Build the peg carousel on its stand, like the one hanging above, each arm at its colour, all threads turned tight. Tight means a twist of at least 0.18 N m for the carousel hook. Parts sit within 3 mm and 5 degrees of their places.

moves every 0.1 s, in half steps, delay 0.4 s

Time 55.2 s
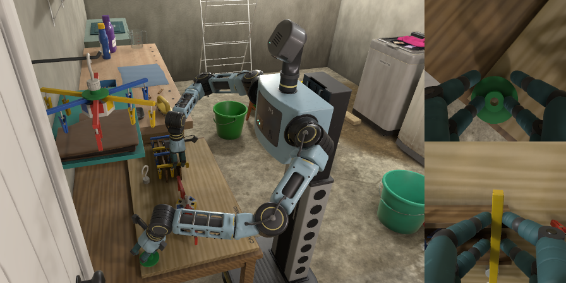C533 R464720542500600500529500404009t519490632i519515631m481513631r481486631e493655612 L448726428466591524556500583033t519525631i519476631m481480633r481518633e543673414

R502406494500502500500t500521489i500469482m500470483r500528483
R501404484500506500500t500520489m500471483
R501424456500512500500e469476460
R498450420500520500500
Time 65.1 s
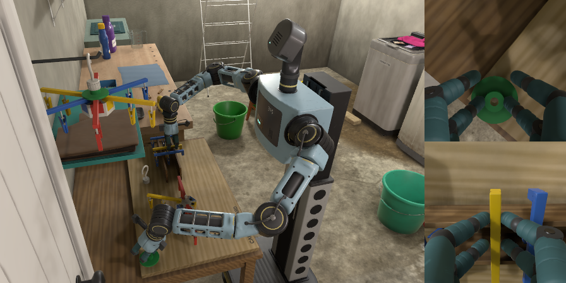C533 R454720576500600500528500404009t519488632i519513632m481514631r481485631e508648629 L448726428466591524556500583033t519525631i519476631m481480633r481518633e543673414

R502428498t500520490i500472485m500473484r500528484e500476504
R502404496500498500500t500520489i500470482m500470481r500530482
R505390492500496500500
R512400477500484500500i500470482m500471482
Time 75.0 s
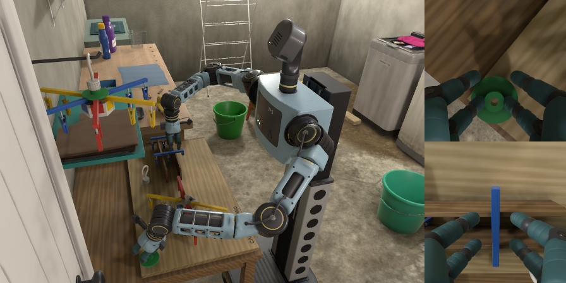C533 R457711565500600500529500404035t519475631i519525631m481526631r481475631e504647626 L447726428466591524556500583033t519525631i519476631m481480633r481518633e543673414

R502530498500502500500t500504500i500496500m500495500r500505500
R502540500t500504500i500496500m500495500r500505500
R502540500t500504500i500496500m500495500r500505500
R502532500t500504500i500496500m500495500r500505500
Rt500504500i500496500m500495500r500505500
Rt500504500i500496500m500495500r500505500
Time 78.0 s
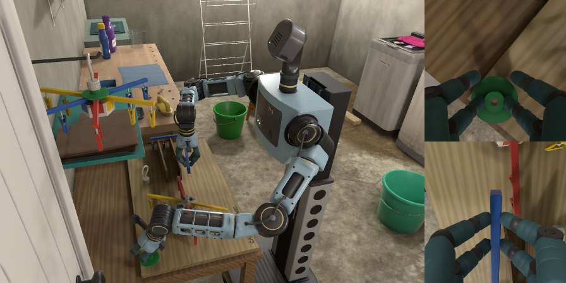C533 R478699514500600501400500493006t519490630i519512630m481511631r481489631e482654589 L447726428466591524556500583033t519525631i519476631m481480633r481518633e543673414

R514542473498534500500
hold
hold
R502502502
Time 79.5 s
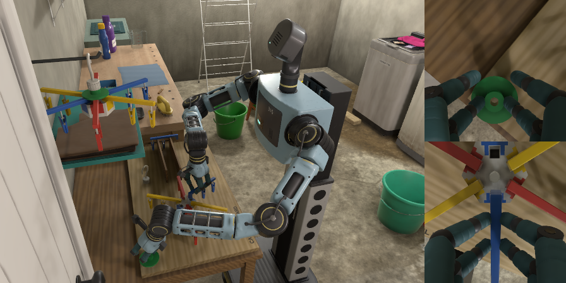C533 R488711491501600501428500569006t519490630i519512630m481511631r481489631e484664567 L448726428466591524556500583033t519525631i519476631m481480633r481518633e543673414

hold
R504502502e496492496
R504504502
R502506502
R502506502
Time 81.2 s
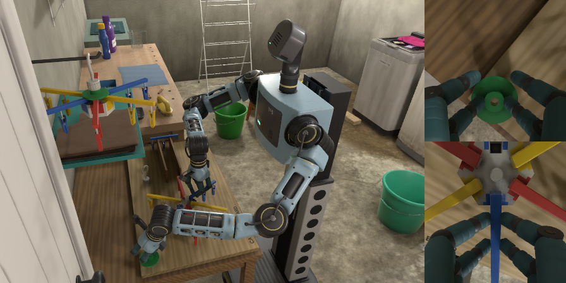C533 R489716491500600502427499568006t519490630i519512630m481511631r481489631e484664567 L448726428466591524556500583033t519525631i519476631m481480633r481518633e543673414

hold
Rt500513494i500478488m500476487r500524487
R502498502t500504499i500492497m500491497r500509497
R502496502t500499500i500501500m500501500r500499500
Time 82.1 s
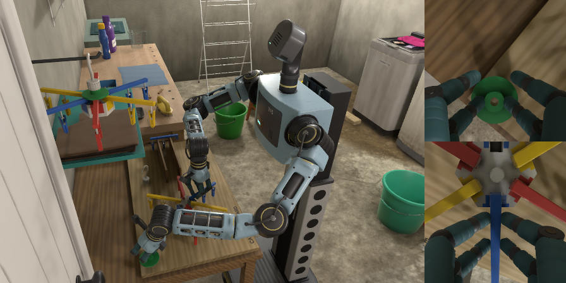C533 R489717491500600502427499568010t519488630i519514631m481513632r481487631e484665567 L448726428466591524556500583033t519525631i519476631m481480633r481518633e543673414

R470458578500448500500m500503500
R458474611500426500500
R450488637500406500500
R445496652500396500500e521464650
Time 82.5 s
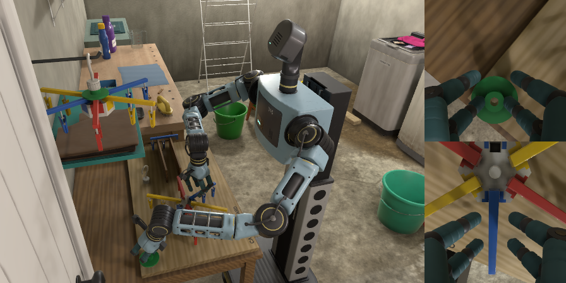C533 R488713493500600502424499565032t519476630i519524631m481524631r481476631e484664568 L448726428466591524556500583033t519525631i519476631m481480633r481518633e543673414

R442498658502392500500e535458649
R442498660502392498500e550456644
R442498658502390498500e562458635
R440500658502390498500e569460619
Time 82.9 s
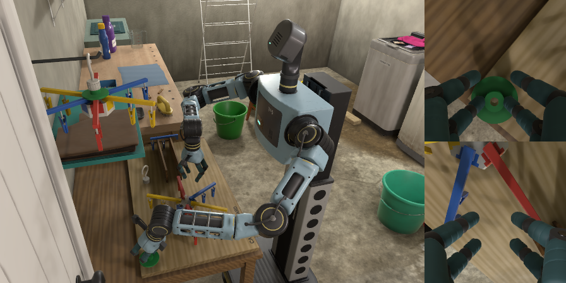C533 R480709514498600500402498520036t519474631i519526631m481526631r481474631e484658590 L447726428466591524556500583033t519525631i519476631m481480633r481518633e543673414

R440500660500390500500
R440500660502392500500
R442498660502392500500
R442498658502390500500
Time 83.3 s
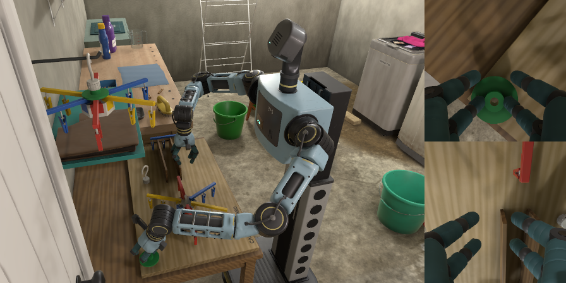C533 R471708537499600500406499465036t519474631i519526631m481526631r481474631e490652609 L448726428466591524556500583033t519525631i519476631m481480633r481518633e543673414

R440500658502390500500
R440500656502392500500
R445502644502400500500
R452506629502412500500
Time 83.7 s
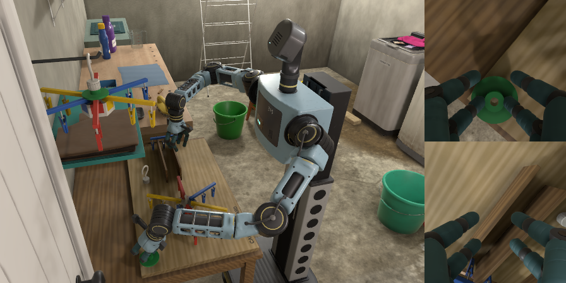C533 R461708564499600499445499416036t519474631i519526631m481526631r481474631e504646626 L448726428466591524556500583033t519525631i519476631m481480633r481518633e543673414

R467512596502434500500
R479514563502456502500
R490510529
R497506512
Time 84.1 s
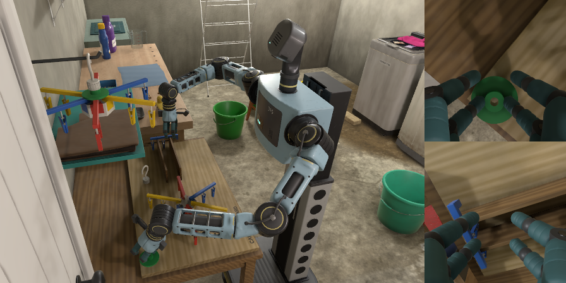C533 R451709589500600498503498400036t519474631i519526631m481526631r481474631e513642633 L447726428466591524556500583033t519525631i519476631m481480633r481518633e543673414

R502502502502498500500
hold
hold
hold
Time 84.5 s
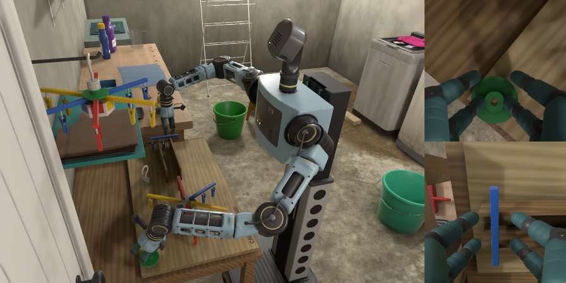C533 R447711600500600499528499404036t519474631i519526631m481526631r481474631e515642634 L447726428466591524556500583033t519525631i519476631m481480633r481518633e543673414

R502498498
hold
R502496496
R502496494
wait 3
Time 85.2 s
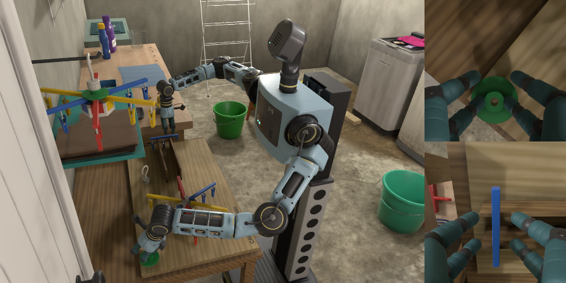C533 R447711600501600499528499404036t519474631i519526631m481526631r481474631e515642634 L447726428466591524556500583033t519525631i519476631m481480633r481518633e543673414

R502506500t500504500i500497501m500496500r500504500
R502516500502500502500t500506500i500496501m500495500r500505500
R502532500t500506500i500496500m500495500r500505500
R502542500t500506500i500495500m500495500r500505500
R502542500t500506500i500494500m500495500r500505500
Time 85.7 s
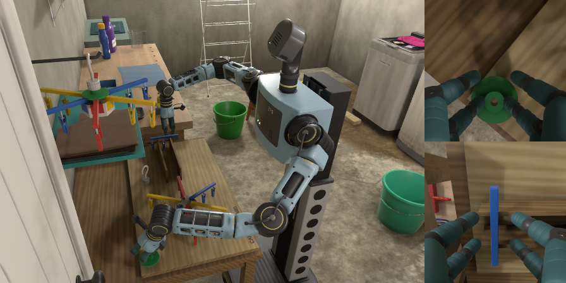C533 R447711599500600499528499404036t519474631i519526631m481526631r481474631e515642634 L447726428466591524556500583033t519525631i519476631m481480633r481518633e543673414

R502532500t500506500m500495500r500505500
R502518500t500506500i500495500m500495500r500505500
Rt500506500i500495500m500495500r500505500
Rt500506500i500495500m500495500r500505500
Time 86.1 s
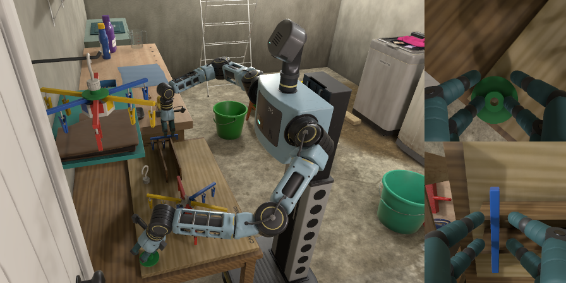C533 R447715599500600500528500404025t519481631i519522631m481521631r481480631e514643633 L447726428466591524556500583033t519525631i519476631m481480633r481518633e543673414

Rt500506500i500495500m500495500r500505500
Rt500500499i500499500m500499500r500506500
Rt500508496i500487495m500489495r500511495
R504492498t500516491i500475487m500477488r500522488
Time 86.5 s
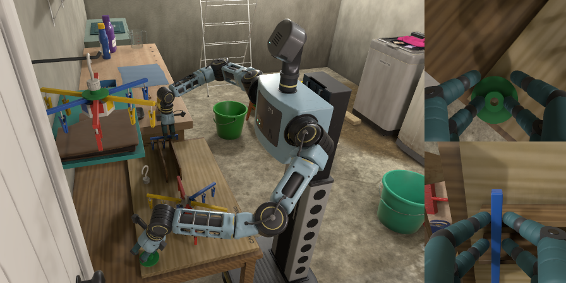C533 R447720599500600500528500404010t519489632i519515631m481514631r481486631e513644633 L447726428466591524556500583033t519525631i519476631m481480633r481518633e543673414

R504480498t500522488i500467481m500469481r500529481
R502452496
R503422490r500528483
R506398468500496500500i500469481
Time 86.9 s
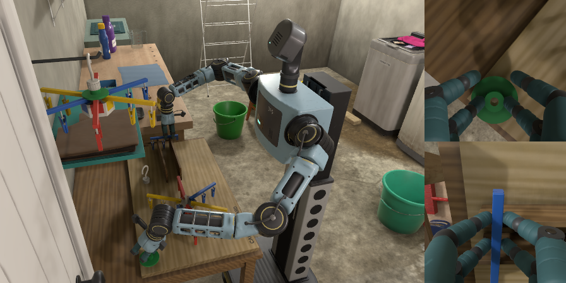C533 R447720599500600500528500404007t519491631i519514632m481513631r481489631e513644633 L447726428466591524556500583033t519525631i519476631m481480633r481518633e543673414

R513388435500492500500
R518400397500488500500e465494481
R520424365500484500500e443500464
R524454343500482498500e426506448
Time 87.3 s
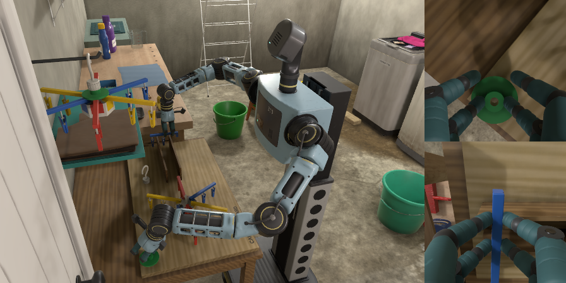C533 R447711599499600500528500404006t519492630i519513631m481512631r481490631e515642634 L447726428466591524556500583033t519525631i519476631m481480633r481518633e543673414

R526478333500482498500
R527490329500482500500
R529496330498480500500
R529498330498480500500
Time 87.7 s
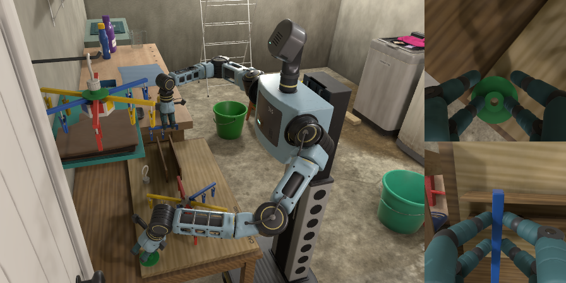C533 R449697585499600500534501406006t519492631i519513631m481512631r481490631e511641631 L448726428466591524556500583033t519525631i519476631m481480633r481518633e543673414

R528498332498480500500e422512388
R528500332498480500500
R526500331498480500500
R526500331498480500500
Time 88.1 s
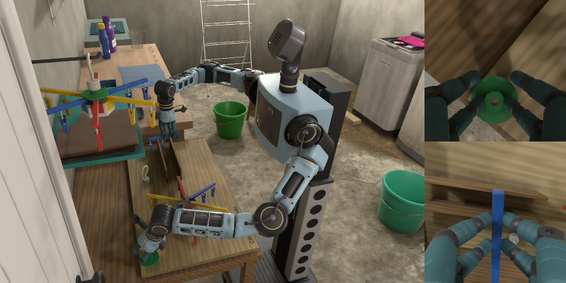C533 R453694557500600501544501410006t519492631i519513631m481512631r481490631e497644619 L447726428466591524556500583033t519525631i519476631m481480633r481518633e543673414

R526498331498482502500
R528498332498482502500
R529498330498482502500t499520489e490490339
R528500332498480502500
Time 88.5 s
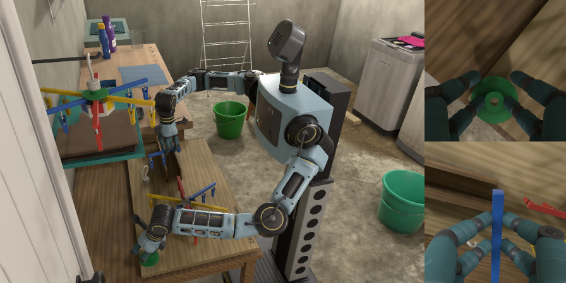C533 R457694528500600501554501416006t519492631i519513631m481512631r481490631e484646599 L447726428466591524556500583033t519525631i519476631m481480633r481518633e543674414

R526500335498480502500
R523500353498482502500
R519500379498486502500
R514508415496490502500
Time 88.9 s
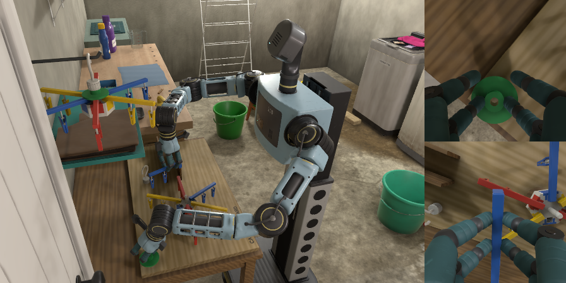C533 R462694496500600501564501423006t519492631i519513631m481512631r481490631e479645566 L447726428466591524556500583033t519525631i519476631m481480633r481518633e543673414

R508524452
R501548482
R498576498
R500584502
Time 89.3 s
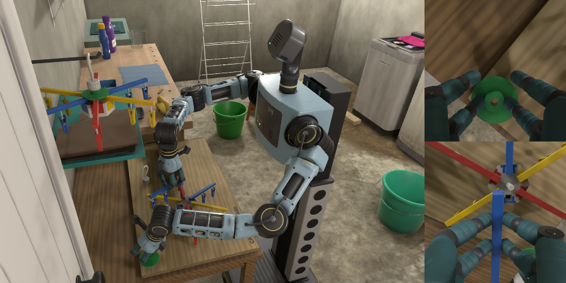C533 R466694472500600502571501430006t518492631i519513631m481512631r481490631e485644544 L448726428466591524556500583033t519525631i519476631m481480633r481518633e543674414

R502572502
R502546502t500519490r500527483
R502524504
R502508504
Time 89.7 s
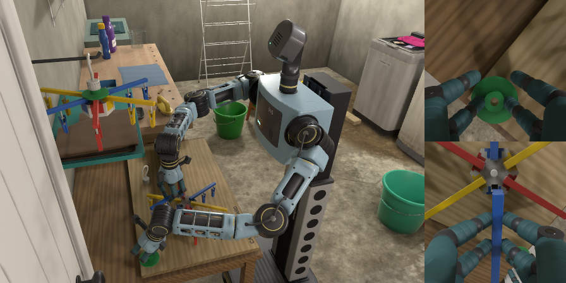C533 R466701467500600500572500431006t518492631i519513631m481512631r481490631e487647541 L448726428466591524556500583033t519525631i519476631m481480633r481518633e543674414

hold
hold
hold
hold
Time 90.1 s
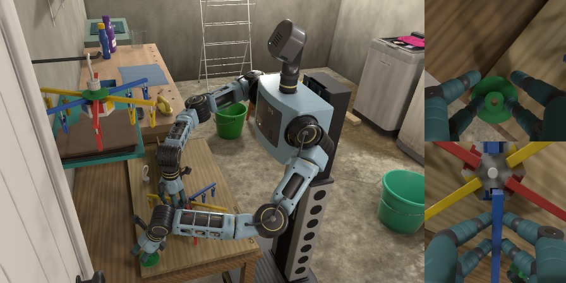C533 R466711467499600500572500431006t519492631i519513631m481512631r481490631e488652541 L448726428466591524556500583033t519525631i519476631m481480633r481518633e543674414

R502498504
R502498506
hold
R502500506
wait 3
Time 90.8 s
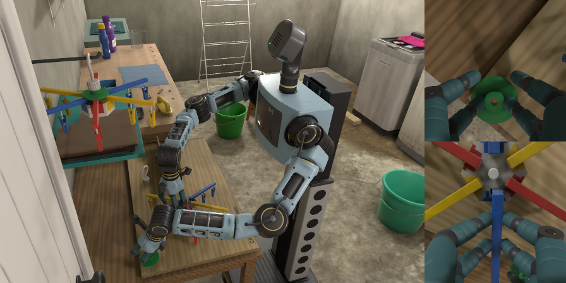C533 R466711467499600500572500431006t519492631i519513631m481512631r481490631e488652541 L448726428466591524556500583033t519525631i519476631m481480633r481518633e543674414

hold
R500498502500498500500
R498498504498494498500
R498500504
R500504504
hold
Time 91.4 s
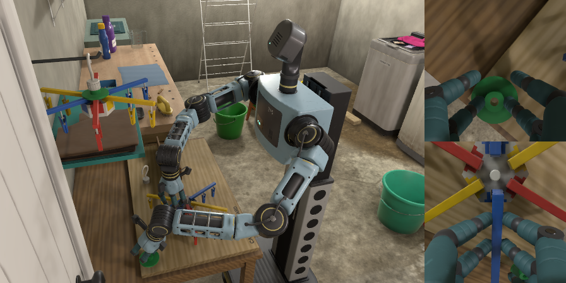C533 R466712468499600500572500431006t519492631i519513631m481512631r481490631e488652542 L448726428466591524556500583033t519525631i519476631m481480633r481518633e543674414

R502504502
R502504502m500469481
R502506502
R502508502
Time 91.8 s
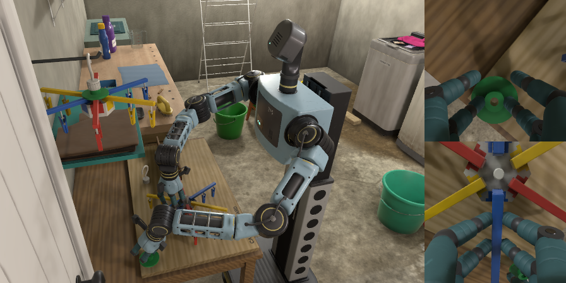C533 R466712468501600499574499433006t519492631i519513631m481512631r481490631e488652542 L448726428466591524556500583033t519525631i519476631m481480633r481518633e543674414

R502510504
R502512504
R502512504
R502512502
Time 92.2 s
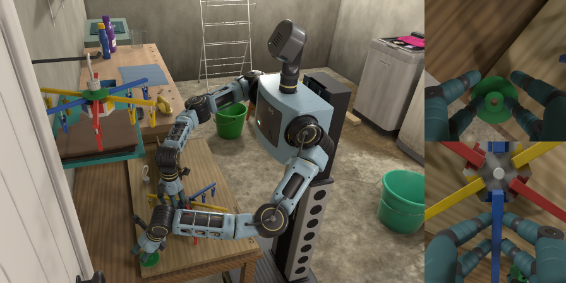C533 R466713468501600499574499433006t519492631i519513631m481512631r481490631e488653542 L448726428466591524556500583033t519525631i519476631m481480633r481518633e543674414

R502512502
R502512502e503498492
R502512504
R502508504
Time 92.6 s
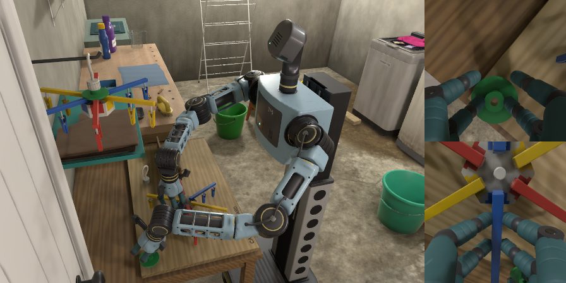C533 R466715468501600499574499433006t519492631i519513631m481512631r481490631e488654542 L448726428466591524556500583033t519525631i519476631m481480633r481518633e543674414

hold
hold
Rt500516492i499473484m499473484r499524486
R502498502t500507497i500488495m500488495r500511495
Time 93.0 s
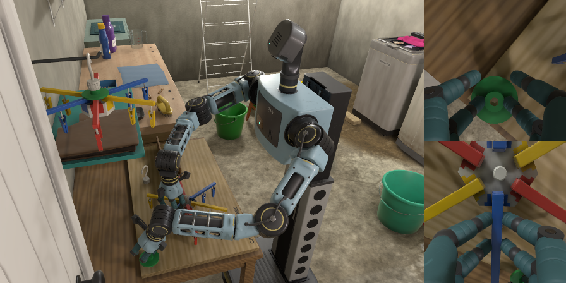C533 R466717468501600499574499433006t519492631i519513631m481512631r481490631e488654541 L448726428466591524556500583033t519525631i519476631m481480633r481518633e543673414

R502496502t500499500i500501500m500501500r500499500
R502494502t500497500i500503500m500503500r500497500
R502486504t500496500i500504500m500505500r500496500
R502476506500502500500t500484500i500514500m500514500r500486500
R497460516498516502500t500478500i500519500m500519500r500480500
R490450529498534504500t500483500i500514500m500515500 L504496502
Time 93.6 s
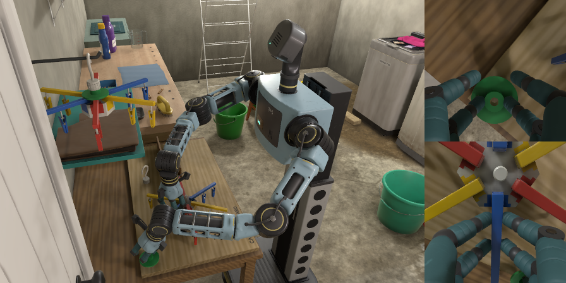C533 R466718468501600499574499433008t519490631i519514631m481513631r481489631e488654541 L448726428466591524556500583033t519525631i519476631m481480633r481518633e543673414

R480458553494566506500m500508500 L508488505
R472474574489594507500 L515474509500498500500
R465488592485618507500 L530448526500494500500
R460496601482630505500e477514617 L546424550500488500500
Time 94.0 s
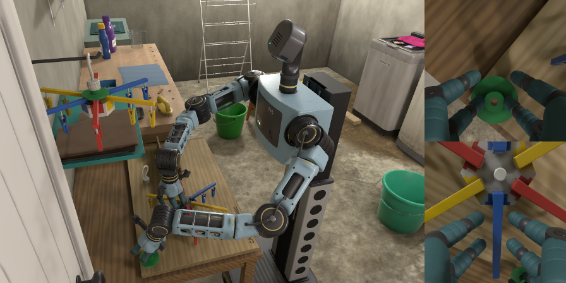C533 R466714468500600499573499431035t519475631i519526632m481525631r481477631e488653542 L448726428466591524556500583033t519525631i519476631m481480633r481518633e543673414

R460498605478636502500 L564402579500480500500
R460500605474636500500 L579394604500474500500e534500480
R460500605472636498500 L581400624500472500500
R458498605468636498500 L576418636500470500500
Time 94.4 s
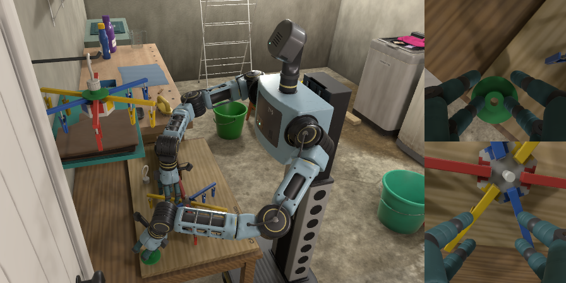C533 R461709479495600495534497406050t519467631i519533631m481533631r481467631e482653556 L449722429465591523555500583033t519525631i519476631m481480633r481518633e545673412

R458500605466636496500 L563446645502470500500
R458500605464636493500 L555470650502470500500
R458500605461634489500e535514599 L546492642502472500500
R458500605457632487500e541508597 L537506625500476500500
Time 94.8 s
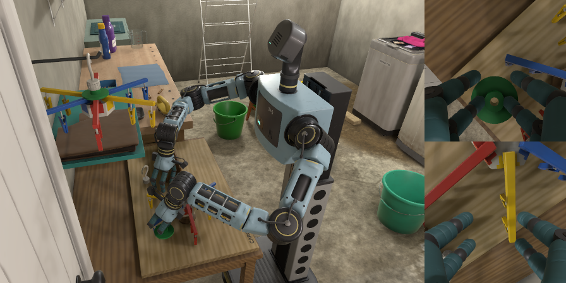C533 R454709496487598488457483411050t519467631i519533631m481533631r481467631e481656577 L461706444462591518544501590033t519525631i519476631m481480633r481518633e552673408

R458500603453630486500e545504594 L527514590500482500500
R460500601451628484500 L518516557
R461502593453618484500 L512512529502496500500
R464506580457604485500
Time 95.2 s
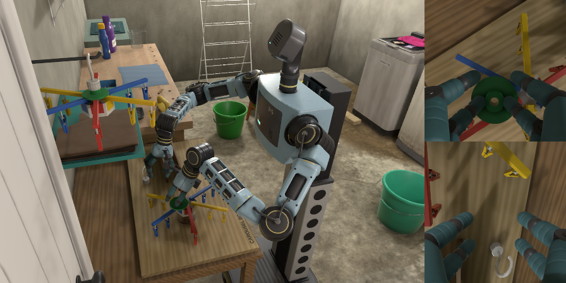C533 R446709513478596482408473473050t519467631i519533631m481533631r481467631e486660595 L470699468459591511528500596033t519525631i519476631m481480633r481518633e546676414

R472510556469576488500 L504502502
R481512535479548492500
R491510515490524495500
R498506506496510500500
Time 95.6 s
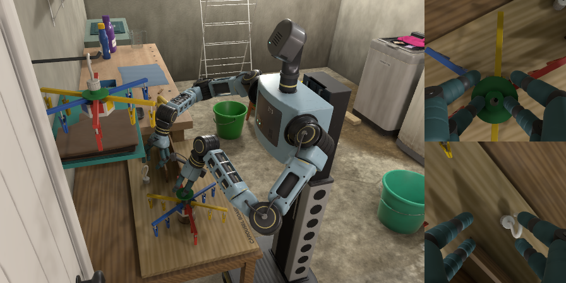C533 R438709532469591474418488556050t519467631i519533631m481533631r481467631e496660613 L474702481458591508519500598033t519525631i519476631m481480633r481518633e542680421

R500500500
hold
L502498498500498500500
hold
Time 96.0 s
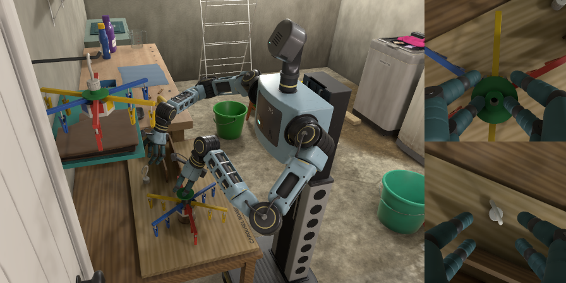C533 R434711538466590472437500577050t519467631i519533631m481533631r481467631e498661615 L474702481459591508520500598033t519525631i519476631m481480633r481518633e542680421

hold
L502500500
hold
hold
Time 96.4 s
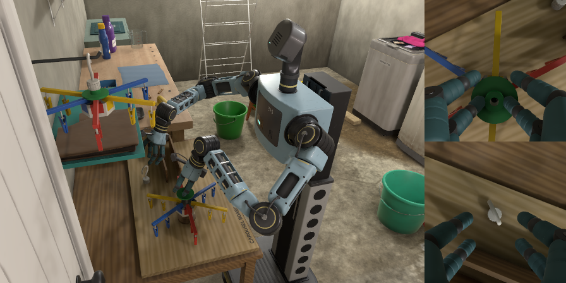C533 R434711538465589472438500578050t519467631i519533631m481533631r481467631e498661616 L474702481459591508519500598033t519525631i519476631m481480633r481518633e542680421

R504498496 L502502498
hold
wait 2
R502498498
hold
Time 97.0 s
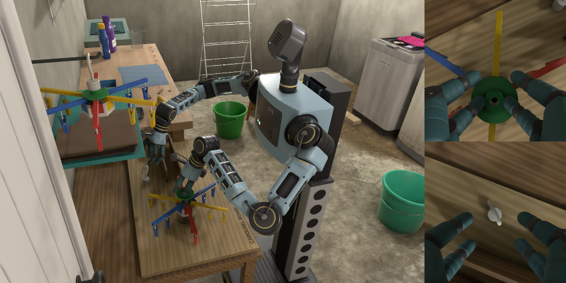C533 R434711538465589472438500578050t519467631i519533631m481533631r481467631e498661616 L474702481459591508519500598033t519525631i519476631m481480633r481518633e542680421

hold
L504500498498500500500
L506502498498500502500
L508504499496500502500
L506506498
L504508498
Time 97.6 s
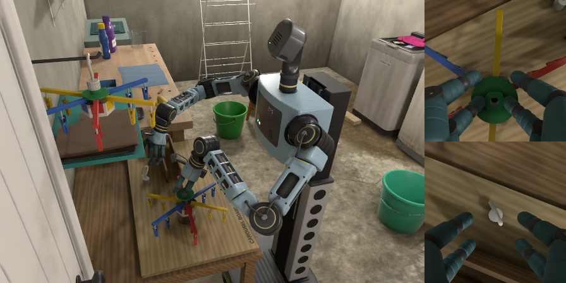C533 R434711538465589472438500578050t519467631i519533631m481533631r481467631e498661615 L474703480459591508519500598033t519525631i519476631m481480633r481518633e542680421

L502510500
L502512500
L502512500
L502512498
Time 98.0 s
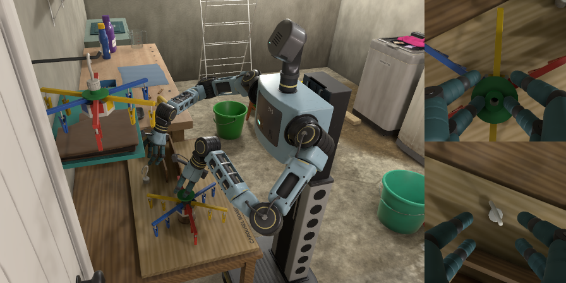C533 R434711538465589472438500578050t519467631i519533631m481533631r481467631e498661615 L474704480458591506519502598033t519525631i519476631m481480633r481518633e543680421

L502512498
L502512498
L502512500
L502512500
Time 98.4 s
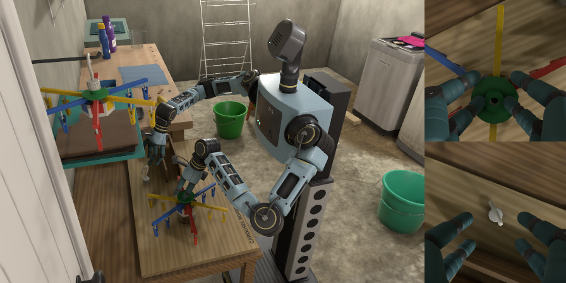C533 R434711538465589472438500578050t519467631i519533631m481533631r481467631e498661615 L474706480458591506519502598033t519525631i519476631m481480633r481518633e543680421

L502512500
L504512498
L504512498
L502510498
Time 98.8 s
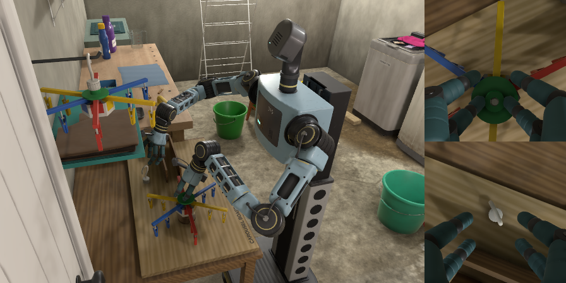C533 R434711538465589472438500578050t519467631i519533631m481533631r481467631e498661615 L474708480458591506519502598033t519525631i519476631m481480633r481518633e544681421

hold
L502502500
hold
hold
